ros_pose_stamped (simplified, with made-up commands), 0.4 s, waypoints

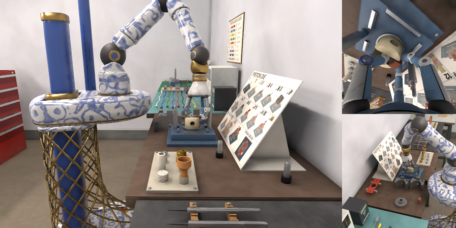R 384 -240 82, -4 -14 -99, 98 -20 -1, 18, tips 0 -21 145, 11 7 145, -15 8 146. Base. Camera 58 -1147 337, 22 95 -24, 97 -23 -1
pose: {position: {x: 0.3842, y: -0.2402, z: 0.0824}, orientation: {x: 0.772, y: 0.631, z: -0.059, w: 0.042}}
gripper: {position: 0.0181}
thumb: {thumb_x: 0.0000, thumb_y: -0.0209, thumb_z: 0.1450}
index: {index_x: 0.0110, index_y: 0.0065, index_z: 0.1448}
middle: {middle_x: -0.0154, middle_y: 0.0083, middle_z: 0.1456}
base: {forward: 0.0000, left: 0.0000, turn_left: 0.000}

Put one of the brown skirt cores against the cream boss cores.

pose: {position: {x: 0.3845, y: -0.2407, z: 0.0823}, orientation: {x: 0.772, y: 0.631, z: -0.058, w: 0.043}}
gripper: {position: 0.0208}
thumb: {thumb_x: 0.0000, thumb_y: -0.0221, thumb_z: 0.1450}
index: {index_x: 0.0120, index_y: 0.0075, index_z: 0.1449}
middle: {middle_x: -0.0165, middle_y: 0.0084, middle_z: 0.1457}
base: {forward: 0.0001, left: 0.0000, turn_left: 0.000}
